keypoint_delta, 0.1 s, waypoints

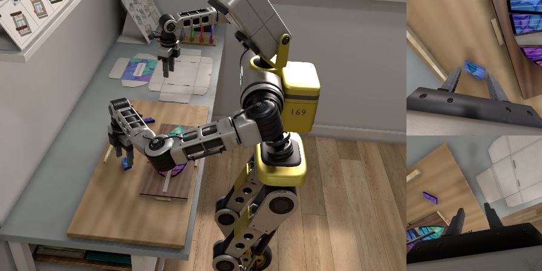R -111 927 1669, 0 100 0, 34 0 94, 45. L -243 1042 1242, 0 100 -1, 68 -1 -73, 58. Base. Camera 1097, 2 60 80, 100 -3 0

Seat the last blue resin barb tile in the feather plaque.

R500500499501500500500500500 L500515499498500500499499501 B500500500
